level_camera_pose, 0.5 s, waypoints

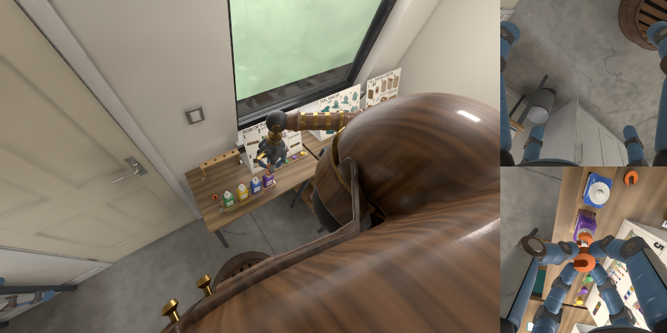R 101 695 489, 1 100 0, -2 0 100, 27, tips 0 -22 178, 23 0 179, 0 24 178, -23 0 179. L -612 539 -92, 0 100 0, 82 0 57, 195, tips 0 110 179, 110 0 179, 0 -110 179, -110 0 179. Base. Head -35 55. Camera 1733, 0 82 57, 100 0 0
R525674372501600500498500600027t500500500i500500500m500500500r500500500 L347635227500600500582500557195t500500500i500500500m500500500r500500500 B500500500 E500500

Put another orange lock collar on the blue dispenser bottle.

R508679363500600500529500596012t500507496i489500495m500489494r511500494
